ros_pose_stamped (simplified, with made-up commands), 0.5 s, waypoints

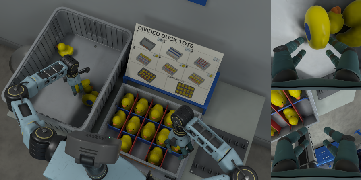R 297 -220 248, -33 -14 -93, -29 -92 24, 37, tips 19 -27 131, 19 26 131, -19 26 131, -19 -26 131. L 465 388 40, -8 0 -100, -64 -76 6, 53, tips 18 35 131, 19 -35 131, -19 -35 131, -19 35 131. Base. Camera -111 -224 1699, 37 18 -91, 40 -92 -1
right_pose: {position: {x: 0.2967, y: -0.2196, z: 0.2479}, orientation: {x: 0.969, y: -0.168, z: -0.154, w: 0.099}}
right_gripper: {position: 0.0371}
right_thumb: {thumb_x: 0.0188, thumb_y: -0.0270, thumb_z: 0.1309}
right_index: {index_x: 0.0186, index_y: 0.0263, index_z: 0.1308}
right_middle: {middle_x: -0.0186, middle_y: 0.0264, middle_z: 0.1309}
right_ring: {ring_x: -0.0186, ring_y: -0.0262, ring_z: 0.1307}
left_pose: {position: {x: 0.4645, y: 0.3879, z: 0.0401}, orientation: {x: 0.938, y: -0.344, z: -0.039, w: 0.015}}
left_gripper: {position: 0.0532}
left_thumb: {thumb_x: 0.0185, thumb_y: 0.0345, thumb_z: 0.1311}
left_index: {index_x: 0.0186, index_y: -0.0349, index_z: 0.1313}
left_middle: {middle_x: -0.0186, middle_y: -0.0348, middle_z: 0.1312}
left_ring: {ring_x: -0.0186, ring_y: 0.0347, ring_z: 0.1312}
base: {forward: 0.0000, left: 0.0000, turn_left: 0.000}

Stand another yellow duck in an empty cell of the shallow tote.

right_pose: {position: {x: 0.3212, y: -0.1864, z: 0.2561}, orientation: {x: 0.931, y: -0.302, z: -0.197, w: 0.063}}
right_gripper: {position: 0.0540}
right_thumb: {thumb_x: 0.0188, thumb_y: -0.0349, thumb_z: 0.1309}
right_index: {index_x: 0.0186, index_y: 0.0353, index_z: 0.1308}
right_middle: {middle_x: -0.0186, middle_y: 0.0354, middle_z: 0.1309}
right_ring: {ring_x: -0.0186, ring_y: -0.0352, ring_z: 0.1307}
left_pose: {position: {x: 0.4644, y: 0.3878, z: 0.0386}, orientation: {x: 0.938, y: -0.344, z: -0.039, w: 0.015}}
left_gripper: {position: 0.0232}
left_thumb: {thumb_x: 0.0185, thumb_y: 0.0176, thumb_z: 0.1312}
left_index: {index_x: 0.0186, index_y: -0.0189, index_z: 0.1314}
left_middle: {middle_x: -0.0186, middle_y: -0.0188, middle_z: 0.1313}
left_ring: {ring_x: -0.0186, ring_y: 0.0186, ring_z: 0.1313}
base: {forward: 0.0000, left: 0.0001, turn_left: 0.000}
